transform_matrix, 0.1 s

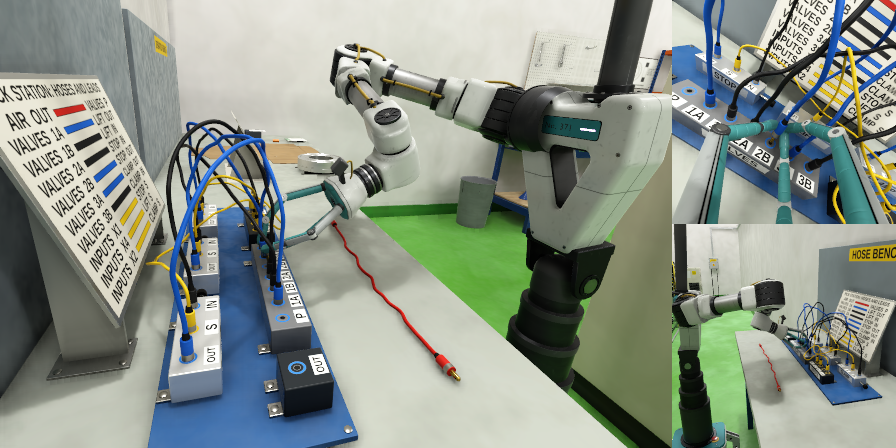R 616 -76 90, 87 11 -48, 12 -99 0, 7, tips 0 -16 199, 5 4 198, -6 4 197. Base. Camera 682 523 354, -29 -89 -35, -96 29 6
matrix: 0.476 0.122 0.871 0.616 0.062 -0.993 0.105 -0.076 0.877 0.003 -0.480 0.090; gripper: 0.007; thumb: 0.000 -0.016 0.199; index: 0.005 0.004 0.198; middle: -0.006 0.004 0.197
base: 0.000 0.000 0.000

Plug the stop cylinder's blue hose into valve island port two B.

matrix: 0.489 0.123 0.864 0.616 0.069 -0.992 0.102 -0.076 0.869 0.010 -0.494 0.086; gripper: 0.009; thumb: 0.000 0.009 0.190; index: 0.001 -0.012 0.193; middle: -0.002 -0.011 0.193
